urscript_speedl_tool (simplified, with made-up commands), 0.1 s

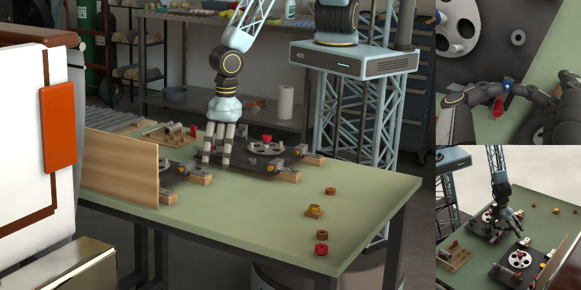R 33 625 1817, 0 100 0, -24 0 -97, 15, tips 0 -22 158, 30 106 171, 0 16 160, -30 106 171. Base. Camera 674, 1 32 95, 100 -2 0

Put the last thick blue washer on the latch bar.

speedl(in_tool([0.000, 0.000, 0.000, 0.00, 0.00, 0.00]), a=5)
rq_move(254)
set_thumb([0.000, 0.000, 0.000])
set_index([0.000, 0.000, 0.000])
set_middle([0.000, 0.000, 0.000])
set_ring([0.000, 0.000, 0.000])
set_base([0.000, 0.000, 0.00])
